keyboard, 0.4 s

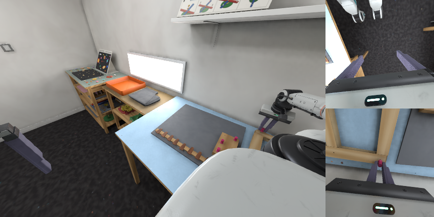R 629 495 484, 14 98 15, -73 0 68, 17. L -331 264 84, 0 100 0, -71 0 -71, 128. Base. Head -45 35. Camera 1352, 0 57 82, 100 0 0

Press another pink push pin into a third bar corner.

R> a2 f1 w2 x17
